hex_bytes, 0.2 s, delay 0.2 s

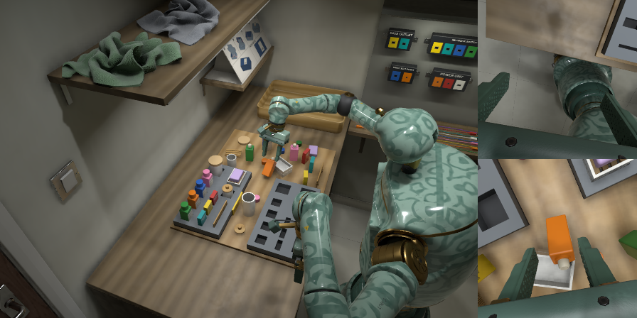R 101 945 1068, -14 97 -21, -83 0 56, 49. L 148 827 513, 0 100 0, 37 0 93, 110. Base. Camera 1058, -2 67 74, 100 3 0

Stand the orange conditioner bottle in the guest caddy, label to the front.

7FB80482A8008008008DF800800800800800800000800800800
